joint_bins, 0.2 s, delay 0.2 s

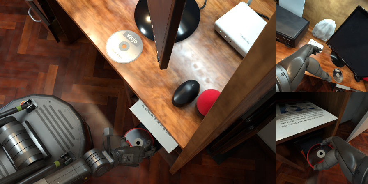R joints -13 16 3 83 -1 -22 71, 374 -347 522, 39 36 -85, 63 -78 -4, 87, tips 16 -1 125, 23 93 127, 6 109 124, -10 43 56, -22 42 51. L joints 52 54 -30 126 59 -73 107, 489 152 1038, 22 -82 -53, -87 -41 27, 96, tips 15 12 123, 21 -106 124, 4 -106 125, -13 -107 122, -28 -104 102. Torso joints 250. Camera 296 -531 1658, 17 28 -94, 78 -62 -4

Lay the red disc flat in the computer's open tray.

128 128 128 128 128 128 128 191 128 128 128 128 128 128 128 128 128 128 128 128 128 128 128 128 128 128 128 128 128 128 255 128 128 128 128 128 128 128 128 128 128 128 128 128 128 128 128
